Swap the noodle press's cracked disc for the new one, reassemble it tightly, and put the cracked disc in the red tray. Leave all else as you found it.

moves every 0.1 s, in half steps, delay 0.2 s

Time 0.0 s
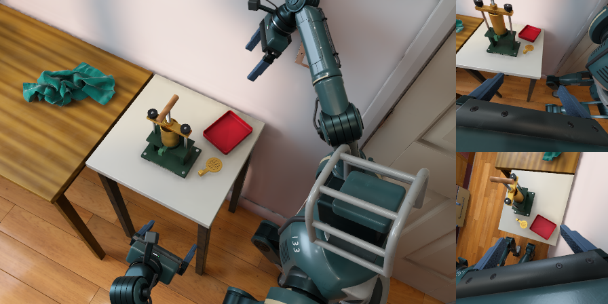C560 R529697431456589488499513599110e577676372 L485739326532561573589508454110e493755235

hold
Re510496502
Re526488505
Re536484509
R502502502e538484511
R500502500e532488511
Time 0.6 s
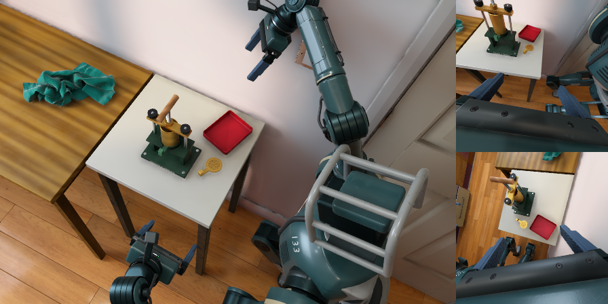C560 R529697431456589488499513599110e579675372 L485739326532561573589508454110e493755235

Re518494508
hold
hold
hold
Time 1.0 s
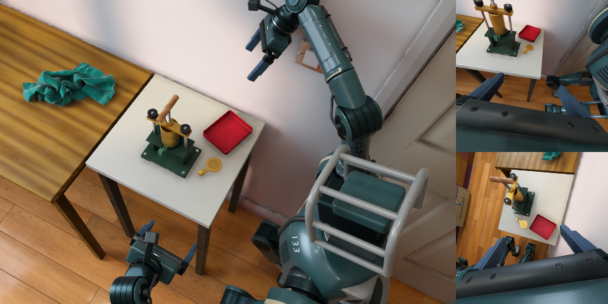C560 R529697431456589488499513599110e586673374 L485739326532561573589508454110e493755235

B500503498
R500500500 B500508495
B500513492
B500518490
B500523487
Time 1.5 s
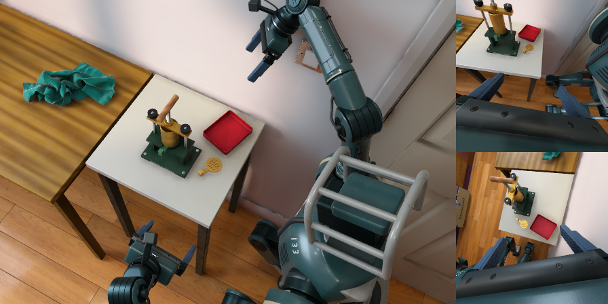C560 R529697430455589488500513599110e586673373 L484739325532561572588508453110e492755235

B501528484
B501531482
B501533480
B500535479
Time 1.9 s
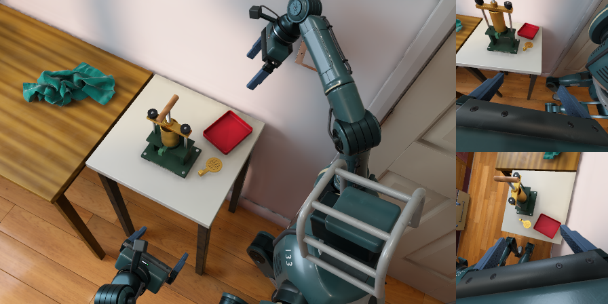C560 R529697423455589490504513599110e583673365 L480739320535561571586508450110e484755230

B500536479
B501535479
B501534479
B501533480
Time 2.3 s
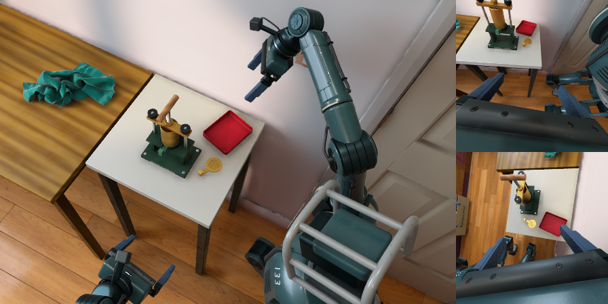C560 R528697413454589493511513599110e579673352 L473739314540561568583508444110e471755224

B500531482
B500528484
B500524486
B501519488
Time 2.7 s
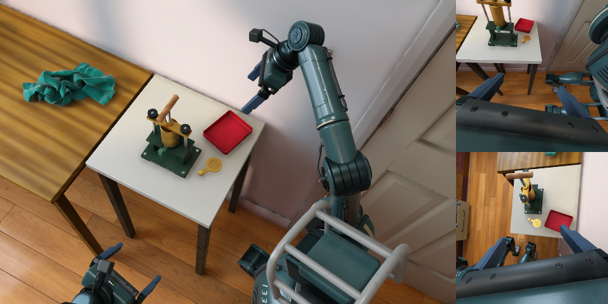C560 R527697405454589496516513598110e574673340 L466739308544561566579508440110e459755219

B500514492
B500508495
B500503498
B501502498
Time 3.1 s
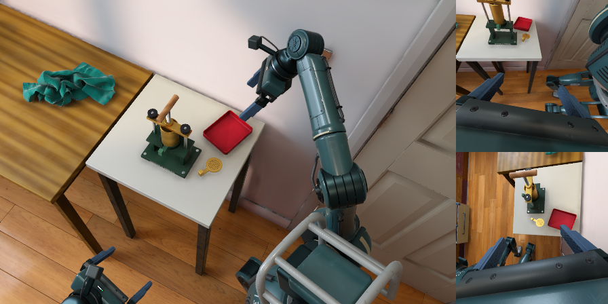C560 R526697400454589497519513597110e571673333 L462739306546561565577508437110e451755216

B501503495
B502506492
B503509488
B504512485
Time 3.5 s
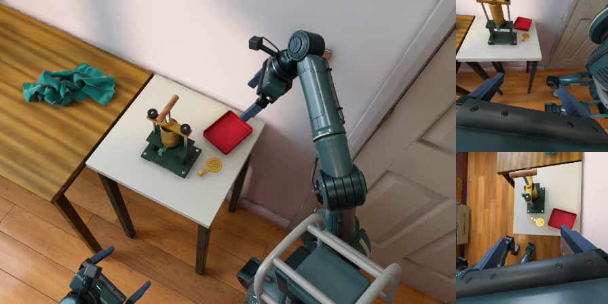C560 R527697400454589498521513597110e570673332 L461739306547561564577508436110e449755216

B505515481
B506517478
B507519475
B508521473
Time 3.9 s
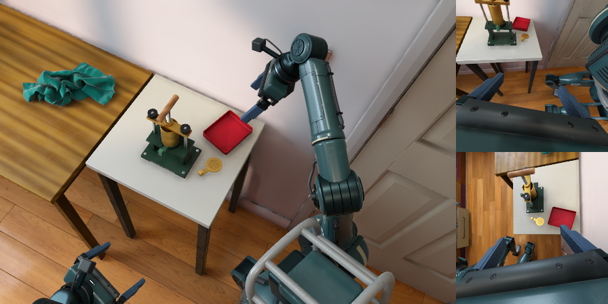C560 R528697399454589500525513596110e568673329 L458739308550561562573508432110e442755219

B509523470
B509525466
B510527464
B511528462
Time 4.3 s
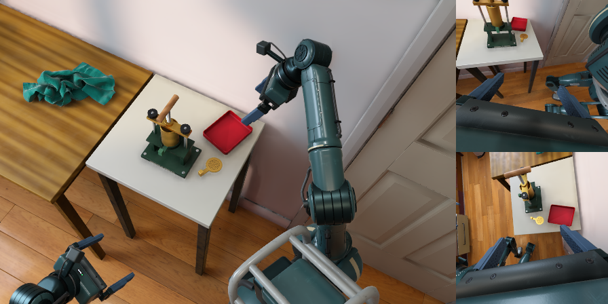C560 R530697397454589504534513593110e564673324 L452739313555561557567508426110e429755224

B512530459
B512532457
B513534455
B514535454
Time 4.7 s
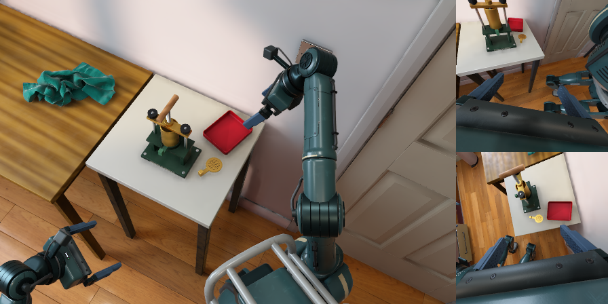C560 R533697394455589510545513588110e558673317 L445739320561561550558508419110e412755235

B514536452
B514536451
B515537450
B515538449
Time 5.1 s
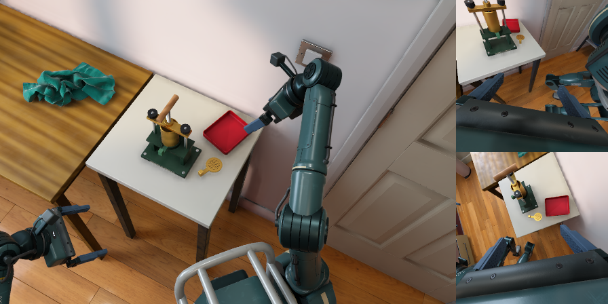C560 R535697389457589516557513581110e549673310 L438739329568561540545508411110e393755249

B515539448
B516539448
B516539448
B515538448
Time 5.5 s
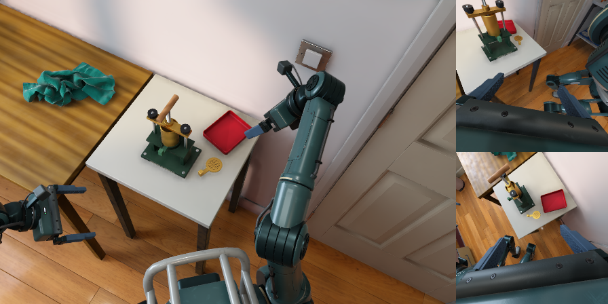C560 R537697384460589523569513571110e538673304 L432739340574561529531508405110e375755268

B515538448
B515538449
B515538450
B515537450
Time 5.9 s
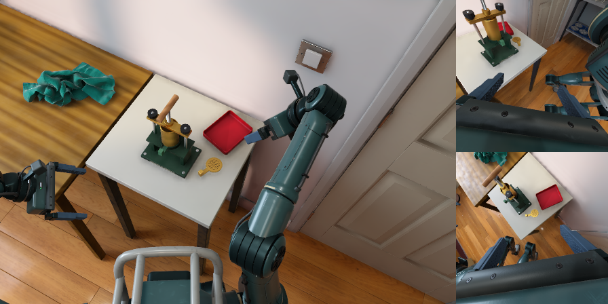C560 R538697379464589529580513559110e527673300 L427739353577561517515508402110e360755291

B514536451
B514535453
B513534455
B512533457
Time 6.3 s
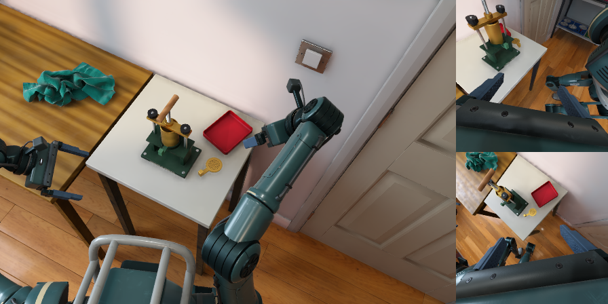C560 R539697375469589534588513546110e515673298 L425739365579561505500508400110e349755314

B512531459
B512529461
B511527463
B509526465
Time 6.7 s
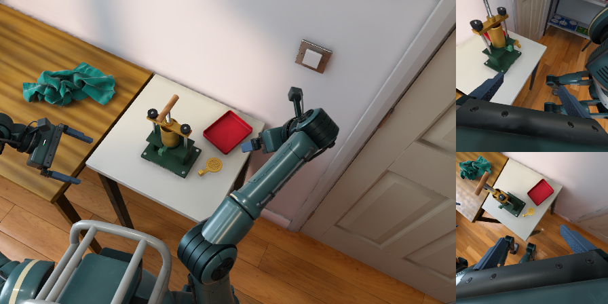C560 R538697370473589538593513535110e505673297 L424739376579561495487508401110e342755336

B508524468
B508522471
B508519474
B507517477
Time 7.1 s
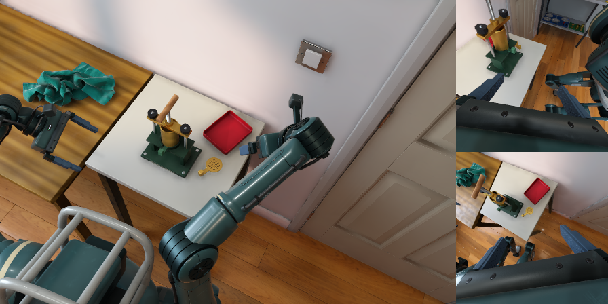C560 R537697367478589540596513525110e496673298 L425739384578561487477508403110e339755353

B505515481
B504512484
B503509487
B503507490
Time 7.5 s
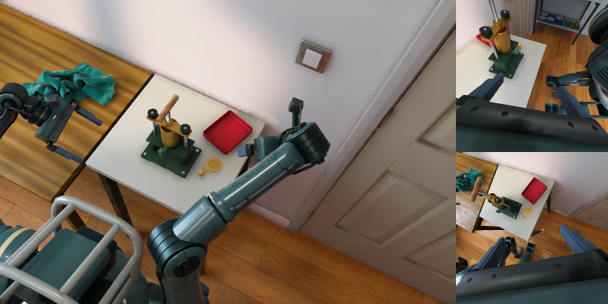C560 R537697365480589542597513518110e491673299 L425739390577561481470508405110e338755366

B502505494
hold
hold
hold
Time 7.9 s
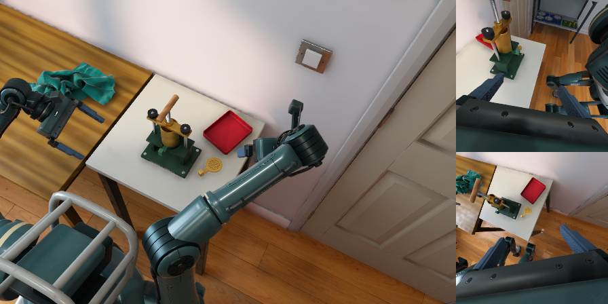C560 R537697364481589542598513516110e489673299 L426739392576561479468508406110e338755371

hold
hold
R500496500 L500496500
R500488500e500488500 L500488500e500488500
R500478500e500476500 L500478500e500476500
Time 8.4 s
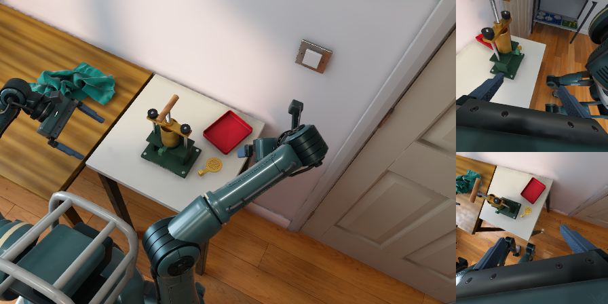C560 R537697364481589542598513516110e489673299 L426739392577561480468508406110e338755371

R500470500e498466500 L500468500e498468498
R500462500e500460500 L500462500e500462500
R500452500e502458500 L500454500e502456502
R500448500e504460502 L500448500e504454504
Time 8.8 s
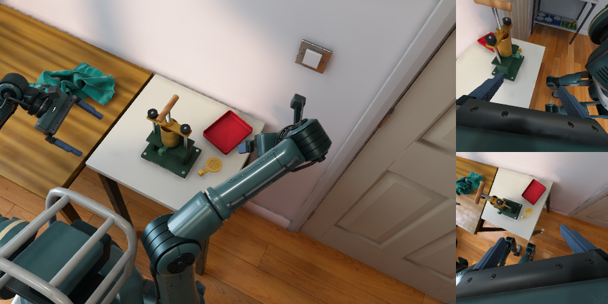C560 R537691364481589542598513516110e489668299 L426733392577561480468508406110e338751371

R500454500e502460502 L500452500e502456502
R500460500e500460500 L500460500e500460500
R500462500e500460500 L500462500e500462500
R500460500e500460500 L500460500e500460500
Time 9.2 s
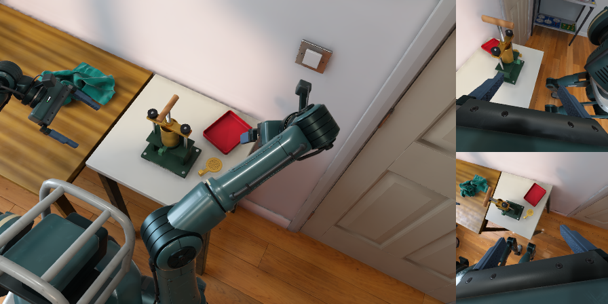C560 R537681364481589542598513516110e489659300 L426723392577561480468508406110e338741372

R500460500e500460500 L500462500e500460500
R500460500e500460500 L500460500e500460500
R500462500e500460500 L500460500e500460500
R500460500e500460500 L500458500e500460500
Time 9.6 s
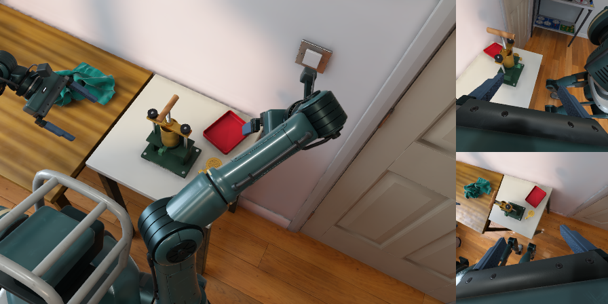C560 R537672364481589542598513516110e489650300 L426714392576561480468508406110e338732372

R500460500e500460500 L500462500e500460500
R500460500e500460500 L500460500e500460500
R500462500e500460500 L500462500e500460500
R500460500e500460500 L500462500e500460500
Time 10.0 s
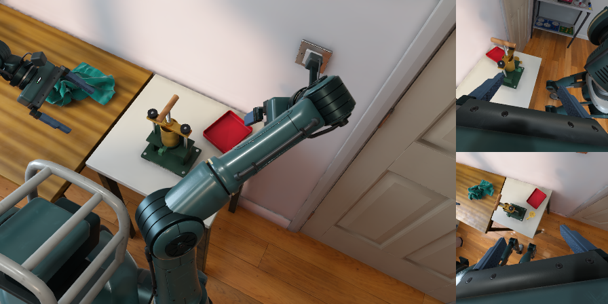C560 R537663364481589542598513516110e489642300 L426705392576561480468508406110e338723372

R500460500e500460500 L500460500e500460500
R500460500e500460500 L500460500e500460500
R500464500e498460500 L500462500e500462498
R500460500e500460500 L500460500e500460500
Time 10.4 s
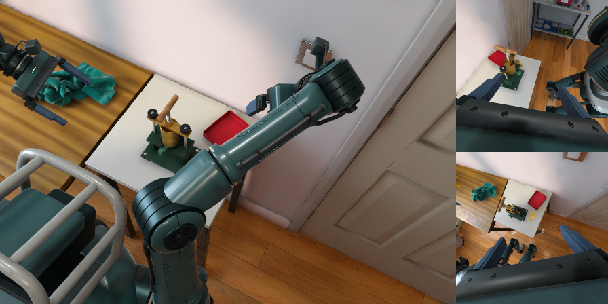C560 R537654364481589542598513516110e489633300 L426696392576561480468508406110e338715372

R500460500e500460500 L500460500e500460500
R500460500e500460500 L500460500e500460500
R500462500e500460500 L500462500e498460498
R500466500e498460500 L500468500e496462498
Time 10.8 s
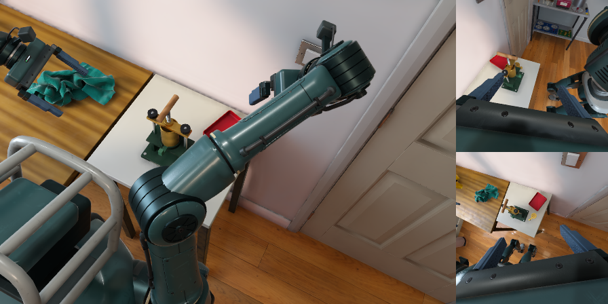C560 R537646364481589542598513516110e489624300 L426687392576561480468508406110e338706372

R500476500e496462498 L500476498e496468494
R500486500e496476498 L500486500e498482496
R500494500
hold
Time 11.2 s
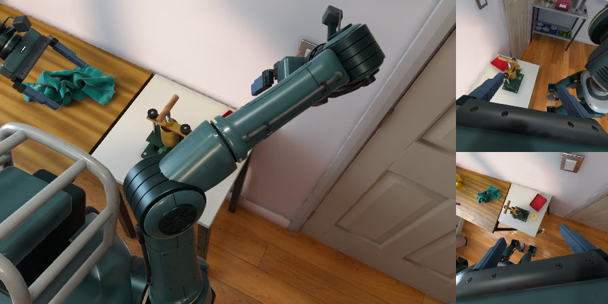C560 R537639364481589542598513516110e489615299 L426681392576561480468508406110e338698371

hold
hold
hold
L500498500
R502500506502498498500
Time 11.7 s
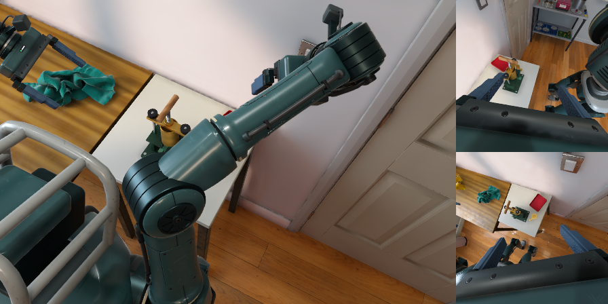C560 R537639364481589542598513516110e489614299 L426681392576561480468508406110e338697371

R506498514508496496500
R511494528514494492500
R517492540520490488500
R521488554524488481500
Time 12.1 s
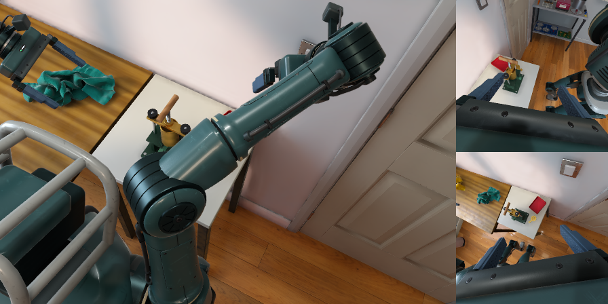C560 R538639366482587545598510518110e489614300 L426681392577561480468508406110e338697371

R527484563529486477500
R532478573535484473500
R540472579539486467500
R546464581541488461500e507508524
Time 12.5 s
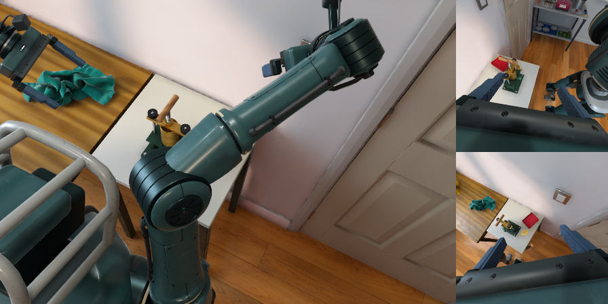C560 R543636379489579561596491528110e490615302 L426681392577561480468508406110e338697371

R550456583545492457500e507510526
R556448583545496453500e509510526
R564444577545502451500e513510526
R572440566543508447500e513512526
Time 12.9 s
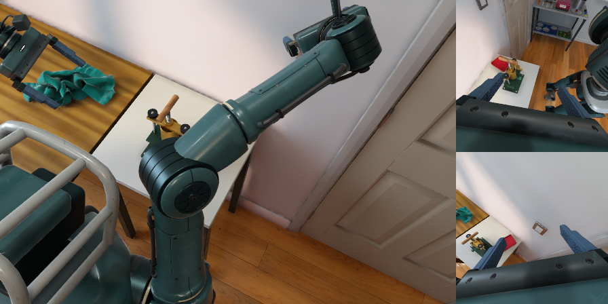C560 R553627397504557582585455527110e493617307 L426681392577561480468508406110e338697371

R577440554539516445500
R583442540535526447500
R589448526529534449500
R592458510523540451500
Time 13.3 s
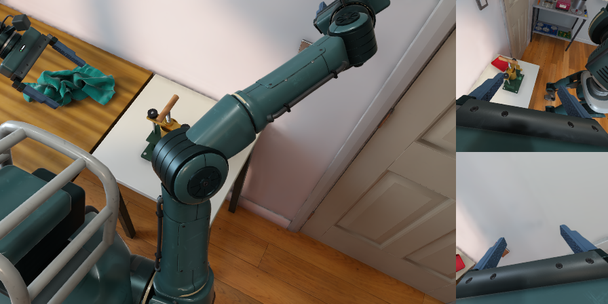C560 R569615411527524593561421502110e496619313 L426681392577561480468508406110e338697371

R594470492515546456500
R594484478507552462500e515518528
R587498466499556470500e515518526
R583516456491558478500e515518526
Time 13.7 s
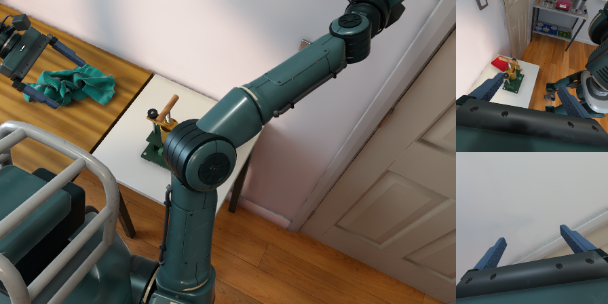C560 R589607412558496581527407476110e499623319 L426681392577561480468508406110e338697371

R573528450486558484500e513520526
R563542445482556492500e513520524
R553554443476552501500e513520522
R543560443474546507500e512518520
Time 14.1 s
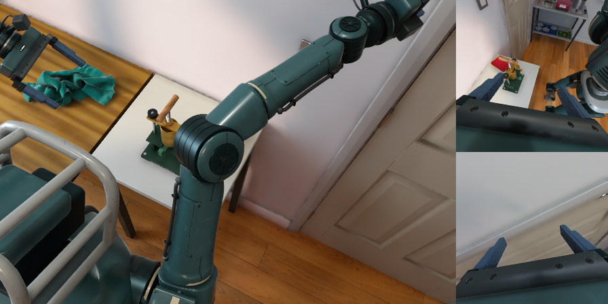C560 R606612402586490550502403477110e503627324 L426681392577561480468508406110e338697371

R533562445474542511500e510516518
R523562449474538515500e510516516
R513560456474532517500e510514514
R507554462476526517500e508512512
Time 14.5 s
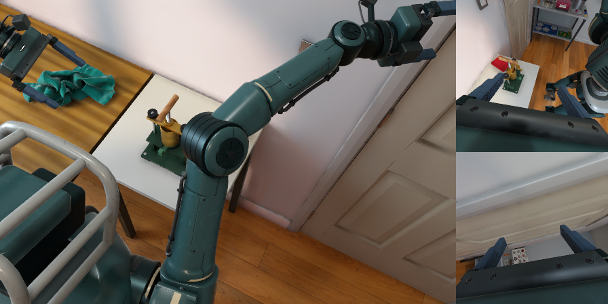C560 R615625390598502519503400496110e505631328 L426681392577561480468508406110e338697371

R501546470480522514500
R499538476484516512500
R500528484490512510500
R500518488494508506500
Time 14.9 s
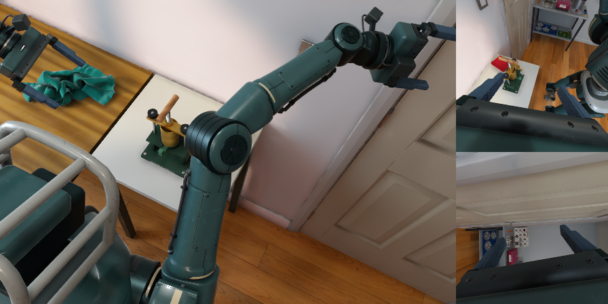C560 R616636382599515499515402512110e507634331 L426681392577561480468508406110e338697371

R500508494
hold
hold
R500500500
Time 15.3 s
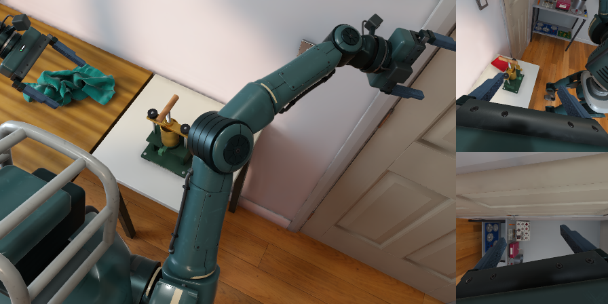C560 R616640380598519494520403515110e507634332 L426681392577561480468508406110e338697371

R500502500498500502500
R502504496498502502500
R508508492498504500500e500510510
R512514488496508500500
R512518486494510500500
